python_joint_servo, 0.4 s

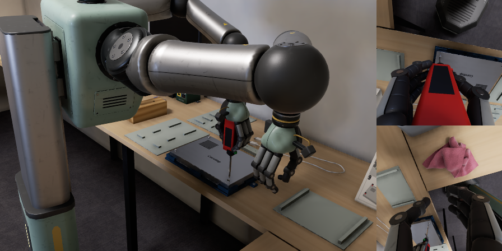R joints 139 78 -137 134 -84 7 -37, 356 -379 1032, 0 -1 -100, -100 0 0, 36, tips 0 -28 145, 23 26 146, 0 26 147, -23 26 147. L joints 100 0 -109 95 -69 7 112, 456 -66 961, 1 -2 -100, -31 95 -2, 35, tips 0 28 145, 23 -23 146, 0 -25 145, -23 -21 146. Torso joints 799. Base. Camera -230 -948 1532, 46 78 -42, 87 -50 2
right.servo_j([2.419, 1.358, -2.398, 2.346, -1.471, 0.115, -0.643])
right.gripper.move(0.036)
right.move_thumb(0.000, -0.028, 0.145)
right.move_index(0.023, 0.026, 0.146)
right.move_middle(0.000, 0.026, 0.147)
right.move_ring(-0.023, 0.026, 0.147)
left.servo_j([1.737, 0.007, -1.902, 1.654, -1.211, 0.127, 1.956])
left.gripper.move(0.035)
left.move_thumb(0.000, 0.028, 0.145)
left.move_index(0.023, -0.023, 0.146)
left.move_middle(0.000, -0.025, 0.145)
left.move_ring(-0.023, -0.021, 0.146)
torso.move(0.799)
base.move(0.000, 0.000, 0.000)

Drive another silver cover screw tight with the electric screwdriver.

right.gripper.move(0.035)
right.move_middle(0.000, 0.025, 0.147)
left.servo_j([1.735, 0.008, -1.900, 1.660, -1.212, 0.124, 1.962])
left.gripper.move(0.020)
left.move_thumb(0.000, -0.009, 0.127)
left.move_index(0.023, -0.002, 0.139)
left.move_middle(0.000, 0.001, 0.133)
left.move_ring(-0.023, -0.002, 0.138)
